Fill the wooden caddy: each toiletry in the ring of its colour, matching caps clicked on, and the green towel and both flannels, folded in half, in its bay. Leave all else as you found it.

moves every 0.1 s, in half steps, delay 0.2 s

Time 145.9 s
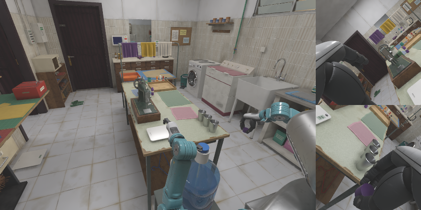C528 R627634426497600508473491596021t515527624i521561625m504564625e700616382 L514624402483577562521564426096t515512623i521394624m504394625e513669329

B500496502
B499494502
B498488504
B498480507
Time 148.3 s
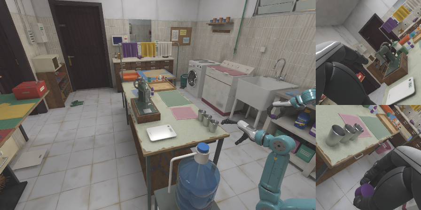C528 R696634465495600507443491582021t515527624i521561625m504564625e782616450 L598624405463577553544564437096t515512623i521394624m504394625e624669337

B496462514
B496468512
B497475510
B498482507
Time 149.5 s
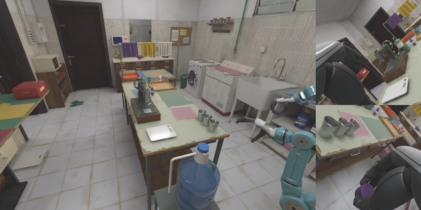C528 R710634477494600507436491576021t515527624i521561625m504564625e795616468 L617624409459577549549564441096t515512623i521394624m504394625e647669342

B501457532
B502452536
B502448540
B503443543
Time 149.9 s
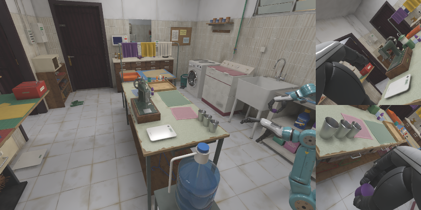C528 R710634484494600506430491571021t515527624i521561625m504564625e796616482 L623624408455577546554564445096t515512623i521394624m504394625e658669345

B503439546
B503436548
B503434550
B504432552
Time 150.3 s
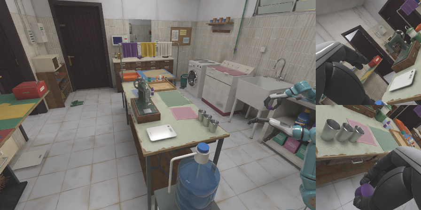C528 R709634495493600505421491561021t515527624i521561625m504564625e794616505 L633624408449577539561564453096t515512623i521394624m504394625e676669350

B504431553
B504430554
B504430553
B504430553
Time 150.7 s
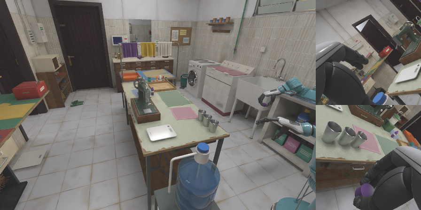C528 R706634508492600504412491547021t515527624i521561625m504564625e789616531 L645624410444577531568564463096t515512623i521394624m504394625e697669359

B503432552
B503434550
B503436548
B503439546
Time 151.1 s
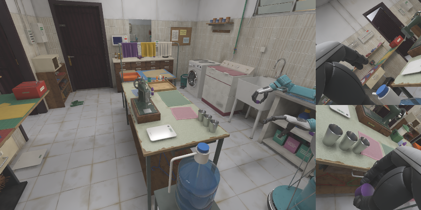C528 R701634521492600503406491532020t515527624i521561625m504564625e779616557 L657624414439577521573564475096t515512623i521394624m504394625e717669373

B503444543
B502449539
B502453536
B501458532
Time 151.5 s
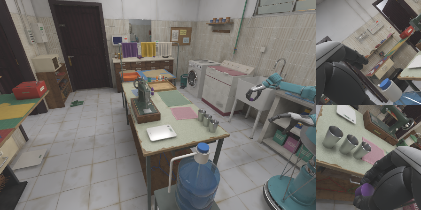C528 R695634531491600501402491518020t515527624i521561625m504564625e766616578 L667624419437577512575564486096t515512623i521394624m504394625e732669387

B501464527
B501470522
B501477518
B500483513
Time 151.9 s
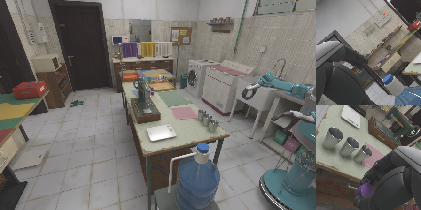C528 R690634538491600501401491508020t515527624i521561625m504564625e756616592 L673624424436577505577564493096t515512623i521394624m504394625e741669398

B500490508
hold
hold
hold
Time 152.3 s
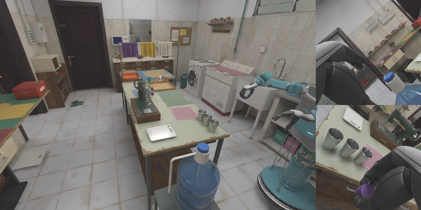C528 R687634540491600500400491504020t515527624i521561625m504564625e751616597 L675624426436577502577564497096t515512623i521394624m504394625e744669402

hold
hold
hold
B502497501
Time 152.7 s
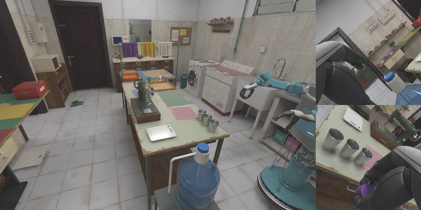C528 R687634540491600500400491504020t515527624i521561625m504564625e751616597 L675624425436577503577564497096t515512623i521394624m504394625e744669402

B504492502
B505488502
B507485502
B508482503
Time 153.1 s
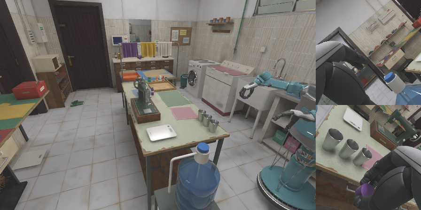C528 R686634541491600500400491504020t515527624i521561625m504564625e750616600 L674624427436577502577564497096t515512623i521394624m504394625e743669405

B510479504
B512476505
B513472506
B515469506
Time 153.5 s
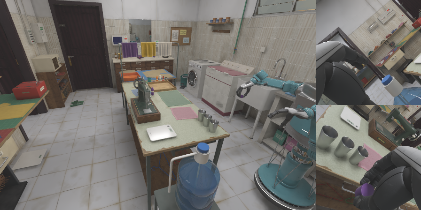C528 R682634549491600500400491503020t515527624i521561625m504564625e744616608 L671624434436577502577564498096t515512623i521394624m504394625e740669413

B516466506
B518463507
B519460508
B520457508
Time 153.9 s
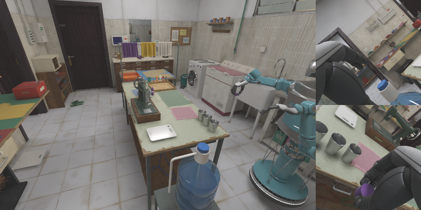C528 R675634559491600500400491501020t515527624i521561625m504564625e737616618 L667624444436577501577564499096t515512623i521394624m504394625e736669423

B522455509
B523452509
B524450510
B525447510
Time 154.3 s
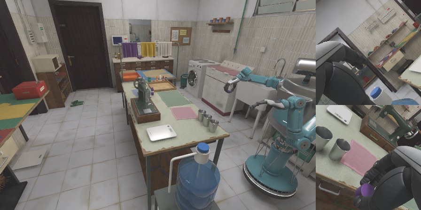C528 R665634575491600500400491499020t515527624i521561625m504564625e725616635 L659624460436577499577564501096t515512623i521394624m504394625e729669441

B526445510
B527443511
B528442512
B529440512
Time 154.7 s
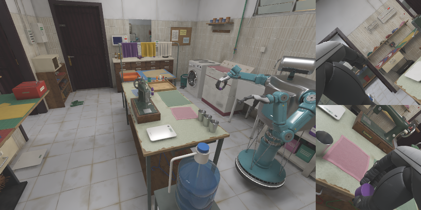C528 R651634594491600500401491495020t515527624i521561625m504564625e710616656 L649624479436577497577564503096t515512623i521394624m504394625e720669462

B530439512
B531437512
B531436512
B531435512
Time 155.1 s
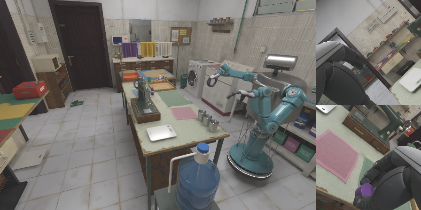C528 R635634615491600499401491492020t515527624i521561625m504564625e691616679 L637624500436577495577564506096t515512623i521394624m504394625e708669485

B531435512
B532434513
B532434513
B532433513
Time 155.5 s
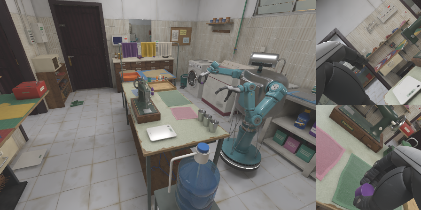C528 R616634637491600499401491488020t515527624i521561625m504564625e671616704 L623624522436577492576564509096t515512623i521394624m504394625e695669511

B532433513
B532434513
B532434512
B532435512
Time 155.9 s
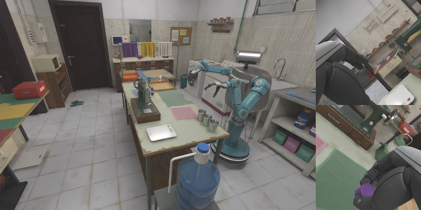C528 R594634662491600498402491483020t515527624i521561625m504564625e642616734 L606624547437577489576564513096t515512623i521394624m504394625e676669542

B531436513
B530436513
B530437512
B530439511
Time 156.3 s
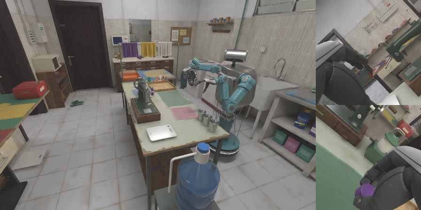C528 R576634680491600498402491480020t515527624i521561625m504564625e625616751 L592624566437577487575564515096t515512623i521394624m504394625e665669560

B529441511
B528442511
B527444511
B526446511
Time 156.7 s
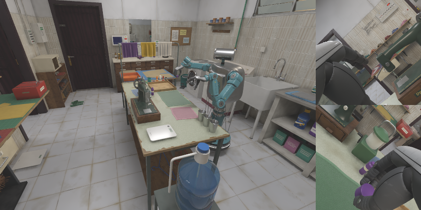C528 R556634699491600498403491477020t515527624i521561625m504564625e603616772 L576624586438577485575564518096t515512623i521394624m504394625e649669583

B524448510
B523450509
B523452509
B522455509
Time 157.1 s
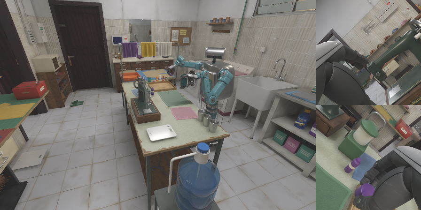C528 R538634715492600497404491473020t515527624i521561625m504564625e582616789 L562624602438577483574564521096t515512623i521394624m504394625e635669602

B520458508
B518461507
B517464507
B516467507
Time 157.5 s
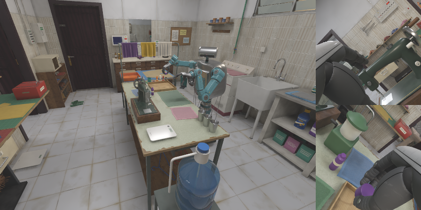C528 R523634728492600497405491471020t515527624i521561625m504564625e565616803 L550625616439577481574564522096t515512623i521394624m504394625e623669618

B515470506
B513473505
Rt500518495i499487495m501494498 B511476504
B509480504
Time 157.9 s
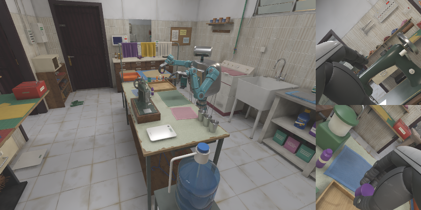C528 R511634738492600497405491469020t515527624i521561625m504564625e551616814 L540624626439577480573564524096t515512623i521394624m504394625e613669629

B508483503
B506487503
B505490502
B503494501
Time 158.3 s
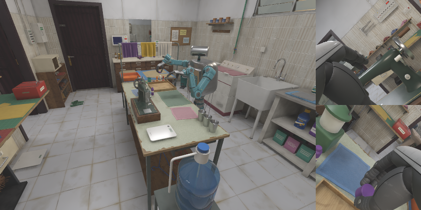C528 R503634744492600497406491468020t514527624i520561625m504564625e542616821 L534624633439577479573564525096t515512623i521394624m504394625e606669637

B501497500
hold
hold
Rt502518495i500489496
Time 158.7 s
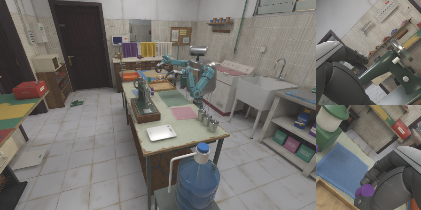C528 R501634745492600497406491467020t514527624i520561625m504564625e541616822 L532624634440577479573564525096t515512623i521394624m504394625e605669638

hold
hold
R496504487500494498500
R490508474502484498500
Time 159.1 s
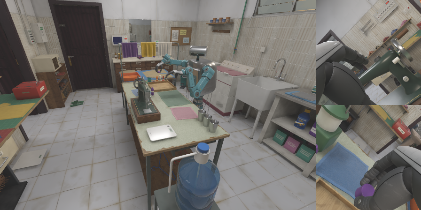C528 R502634745492600497406491467020t514527624i521561625m504565625e541616822 L533624634440577479573564525096t515512623i521394624m504394625e605669638

R485516457503476496500
R480522446503470494500
R477526440503466494500
R476530435503466496500t503518495
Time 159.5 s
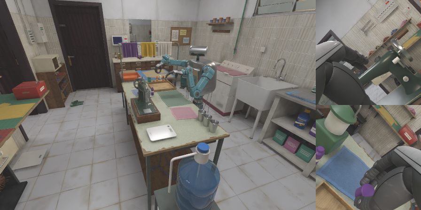C528 R500636740494600498410493458020t514527624i521561625m505565625e539617818 L533624634440577479573564525096t515512623i521394624m504394625e605669638

R474534433502466498500
R475538431502466498500
R473544429501468496500
R471548426500468498500
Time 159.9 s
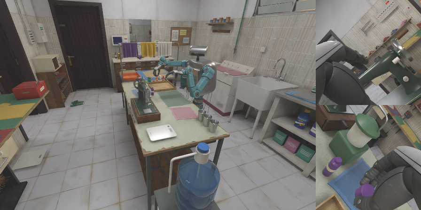C528 R495642727498600499423498436020t515527624i521561625m505564625e535620808 L533624634440577479573564525096t515512623i521394624m504394625e605669638

R472550424500468500500
R474550425500468500500
R473554429500470500500
R474556433500476502500
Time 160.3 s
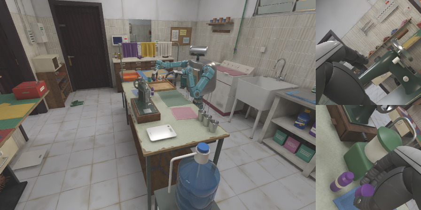C528 R489652711500600500441500419021t515527624i521561625m505564625e532624794 L533624634440577479573564525096t515512623i521394624m504394625e605669638

R480546450500482502500
R489528470500490502500
R494512487498496502500
hold
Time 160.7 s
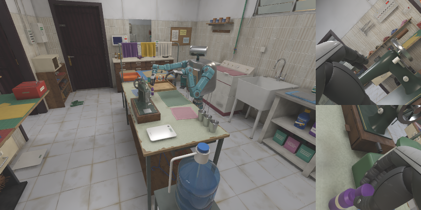C528 R484663697500600501457501410021t515527624i521561625m505564625e532627778 L533624634440577479573564525096t515512623i521394624m504394625e605669638

hold
R500500500
hold
R500504502503500496500t503518495
R501508504503500492500
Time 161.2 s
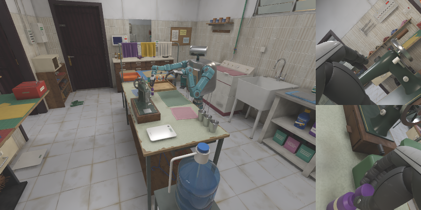C528 R483665695500600500459500409021t515527624i521561625m505564625e532628776 L533624634440577479573564525096t515512623i521394624m504394625e605669638

R502510502
R500510502
R500510502
R500510500
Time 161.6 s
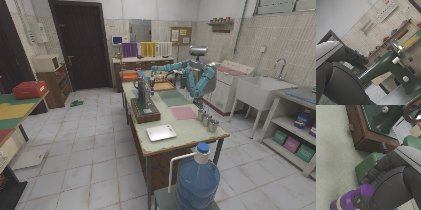C528 R483667696503600501459502409020t516527624i521561625m505564625e532628775 L533624634440577479573564525096t515512623i521394624m504394625e605669638

R500510500
R500510500
R500510500
R500510500
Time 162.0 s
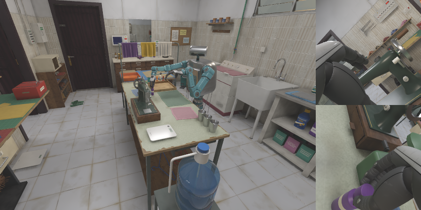C528 R483669696503600501459502409020t516527624i521561625m505564625e532629775 L533624634440577479573564525096t515512623i521394624m504394625e605669638

R500510500500500498500
R500512500
R500512500
R500512500
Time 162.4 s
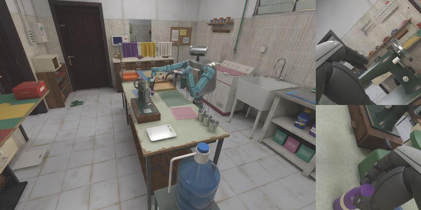C528 R483671696504600501459503409020t516527624i521561625m505564625e533630775 L533624634440577479573564525096t515512623i521394624m504394625e605669638

R500514500
R500498500
hold
hold
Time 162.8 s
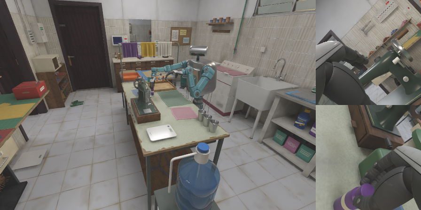C528 R483672696504600501459502409020t516527624i521560625m505564625e533631774 L533624634439577479573564525096t515512623i521394624m504394625e605669638

hold
hold
hold
R500502500t502521494i499488496m500494498
R500504500
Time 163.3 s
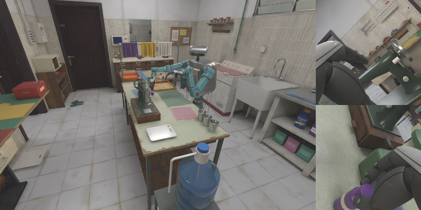C528 R483672696504600501459503409020t516527624i521561625m505564625e533631774 L533624634440577479573564525096t515512623i521394624m504394625e605669638

R500506500
R500508500m501493497
hold
R500510502
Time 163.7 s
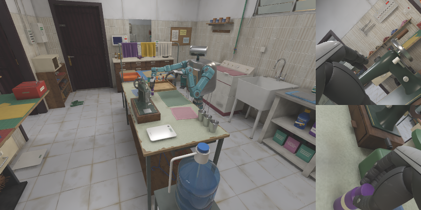C528 R483672696504600501459502409020t516527624i520561625m504564625e533631774 L533624634439577479573564525096t515512623i521394624m504394625e605669638

R500512502
R500512502
R500514500
R500516500
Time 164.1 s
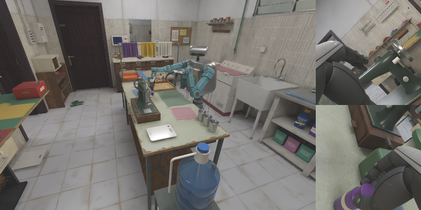C528 R483672696503600501459502409020t516527624i520561625m505564624e533631774 L533624634439577479573564525096t515512623i521394624m504394625e605669638

R500516502
R500518502t500521493m500494498
R500520502
R500522502
R500524502
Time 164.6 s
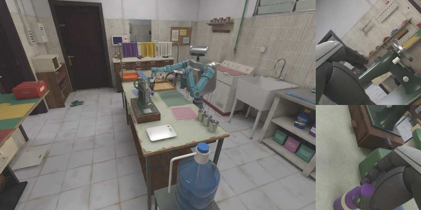C528 R483672696503600500459502409020t516527624i520560625m505564624e533631774 L533624634439577479573564525096t515512623i521394624m504394625e605669638

R498502500500500500500
hold
hold
R502504502
hold
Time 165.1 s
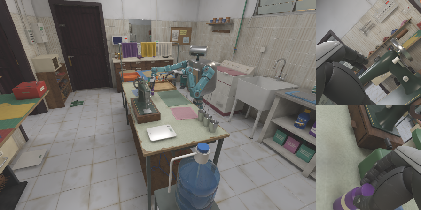C528 R483672696503600500459501409020t516527624i520560625m504564624e533631774 L533625634440577479573564525096t515512623i521394624m504394625e605669638

R500504502502500498500
Rt502520494
R500490502
R501470504
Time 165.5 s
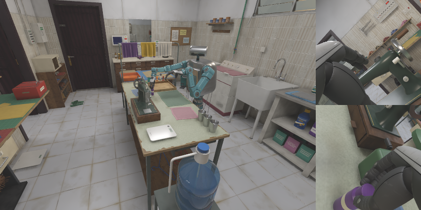C528 R483672696504600500459502409020t516527624i520560625m504564624e533631774 L533624634440577479573564525096t515512623i521394624m504394625e605669638

R504444513500502500500t501519495i500488496m500494498
R510430526502506500500
R514436549502514500500
R517454570500520500500
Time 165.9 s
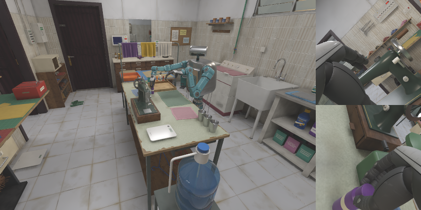C528 R483666697504600501458502409020t516528624i521561625m504564625e532629776 L533624634440577479573564525096t515512623i521394624m504394625e605669638

R513474585500526500500
R508488588500530498500
R504496586500532498500e513498583
R503496584500534500500t502517495i499489496
